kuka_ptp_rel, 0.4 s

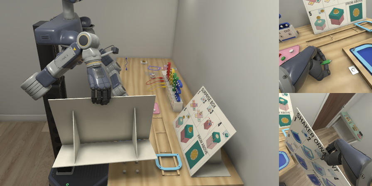R joints 107 83 -50 103 65 -110 42, 265 -568 1221, -5 9 -99, 46 -88 -11, 0, tips 18 46 122, 20 59 125, 5 54 124, -11 48 119, -28 54 110. L joints -21 42 -71 62 0 -54 104, 434 -246 856, 0 -45 -89, -100 0 0, 3, tips 18 -33 106, 19 -60 108, 7 -44 74, -10 -40 66, -22 -39 59. Torso joints 673. Base. Camera 346 -1327 1667, 7 88 -47, 100 -6 4

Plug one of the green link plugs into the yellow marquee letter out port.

L: PTP_REL {A1 -0.25, A2 0.06, A3 0.08, A4 -0.49, A5 0.00, A6 0.31, A7 0.10}
L: GRIP(0.0)
L: SET_thumb({thumb_x 0.6, thumb_y -5.3, thumb_z -4.0})
L: SET_index({index_x 1.1, index_y 7.8, index_z -4.8})
L: SET_middle({middle_x 0.0, middle_y 0.1, middle_z -1.4})
L: SET_ring({ring_x 0.0, ring_y -1.1, ring_z -2.0})
L: SET_little({little_x 0.8, little_y 0.0, little_z -2.1})
